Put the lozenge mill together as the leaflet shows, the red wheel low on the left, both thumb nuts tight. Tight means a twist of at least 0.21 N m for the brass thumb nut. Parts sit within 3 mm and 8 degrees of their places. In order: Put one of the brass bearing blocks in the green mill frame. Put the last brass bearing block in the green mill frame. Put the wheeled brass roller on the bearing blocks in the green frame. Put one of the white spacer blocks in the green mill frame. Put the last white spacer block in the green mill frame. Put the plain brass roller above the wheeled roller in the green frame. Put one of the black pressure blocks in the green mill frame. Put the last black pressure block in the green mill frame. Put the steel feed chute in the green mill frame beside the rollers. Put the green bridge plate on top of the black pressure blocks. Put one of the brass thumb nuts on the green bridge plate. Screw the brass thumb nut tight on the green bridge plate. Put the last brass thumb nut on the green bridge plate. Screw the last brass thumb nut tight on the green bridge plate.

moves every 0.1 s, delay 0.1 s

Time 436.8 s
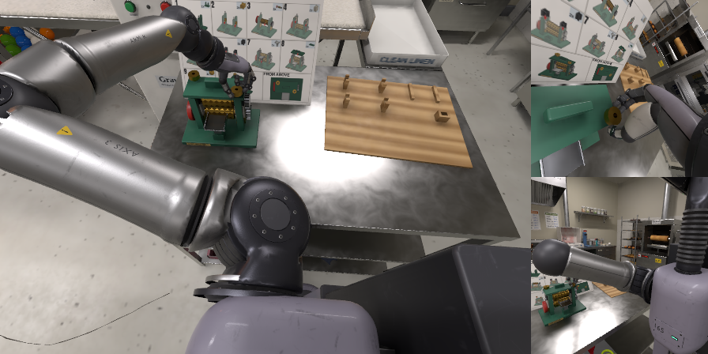C560 R482603372500600500588500547031t505517603i520563605m505559604r492535548e434546292 E414560

Rt505497501m500504501r500499505
Rt502501501m500500501r500499504
hold
R500499499r500500502
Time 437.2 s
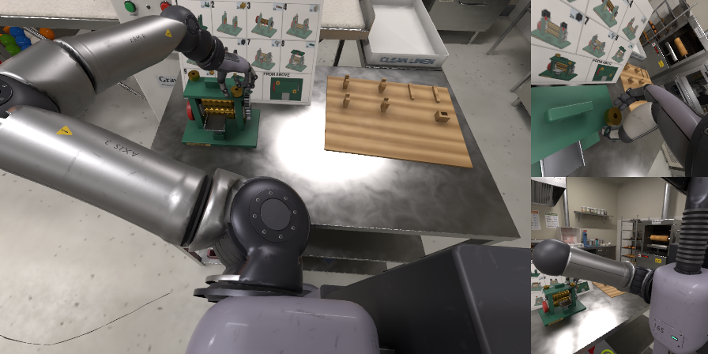C560 R482603373500600500588500547040t512513604i520565605m505565605r492534554e434546291 E414560

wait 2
R500489499t500499500i500501500m500501500
R500478498t500496500i500504500m500504500
R501466497t500488500i500513500m500512500
R503459494t500481500i500517501m500519500
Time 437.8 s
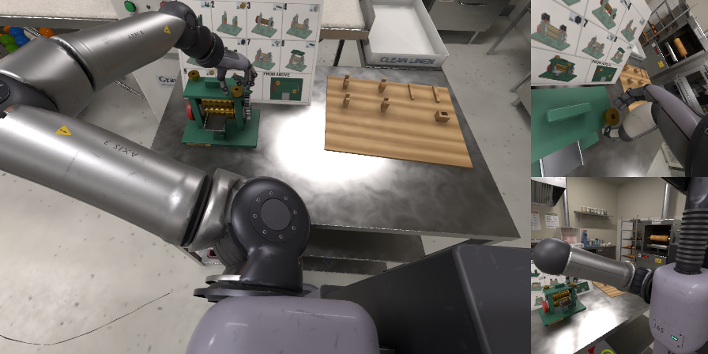C560 R482601372500600500588500547041t512512605i520566605m505567605r492534555e434545291 E414560

R506454488
R508451482i500508499
R510450477
R510451476
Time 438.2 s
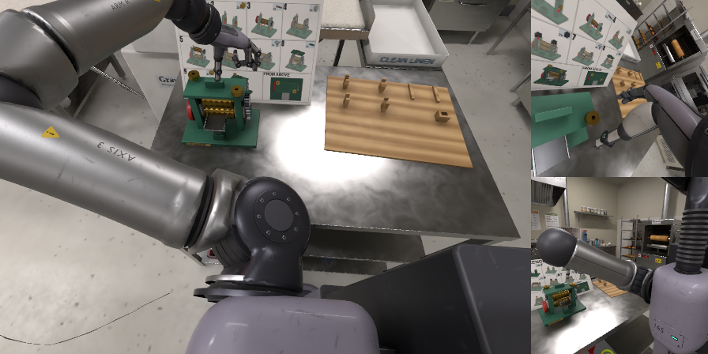C560 R483586369500600500588500547077t512494605i520583606m505585605r492534555e436539287 E414560

R509459480i500501500
R507469485
R504481491
R502490495
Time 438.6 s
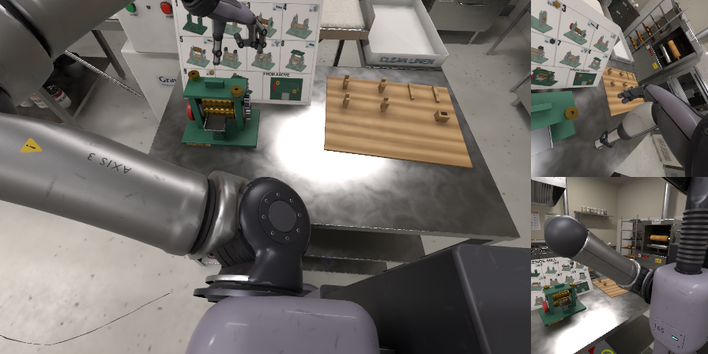C560 R486572363500600500588500547079t512493604i520585605m505585605r492534555e439533281 E414560

hold
hold
hold
hold
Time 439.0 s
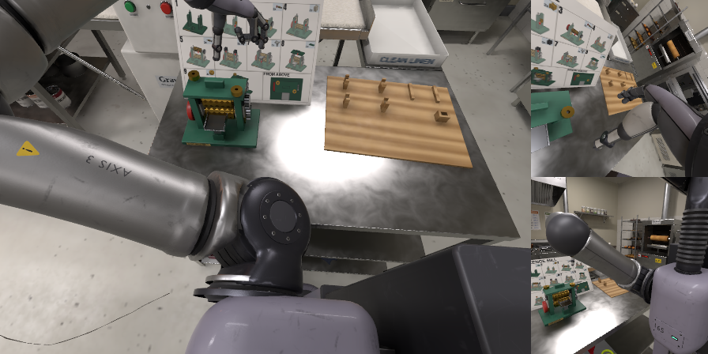C560 R487570362500600500588500547079t512493604i520585605m505585605r492534555e439532280 E414560

hold
hold
hold
hold
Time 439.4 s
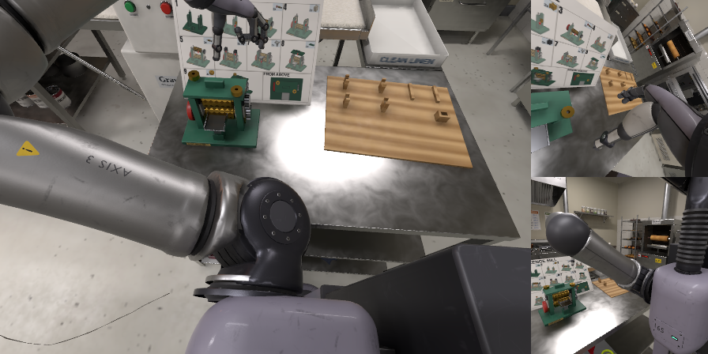C560 R487570362500600500588500547079t512493604i520585605m505585605r492534555e439532280 E414560

hold
hold
hold
hold
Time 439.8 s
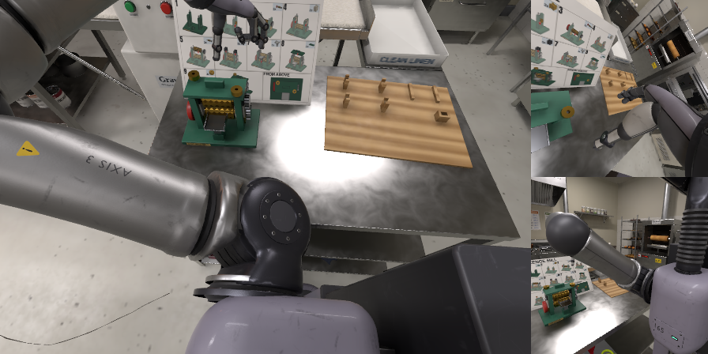C560 R487570362500600500588500547079t512493604i520585605m505585605r492534555e439532280 E414560

done
